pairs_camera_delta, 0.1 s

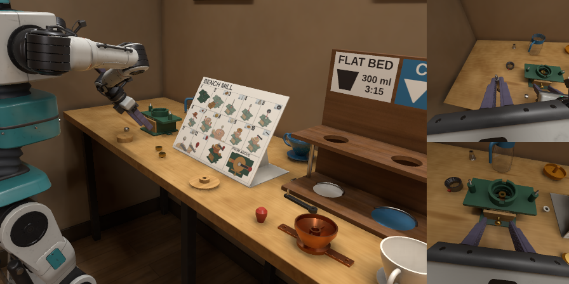R -295 -75 1496, 47 60 65, 64 28 -72, 64. L -490 -313 1513, 38 46 80, 84 21 -51, 10. Base. Camera 492, 3 -94 -34

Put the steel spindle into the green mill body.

R: position x=-5 y=-16 z=-13 | L: position x=+24 y=+6 z=-2 rotation rx=-0.1 ry=+2.8 rz=+1.0 grip=-10 | base forward=+0 left=+0 turn_left=+0.0
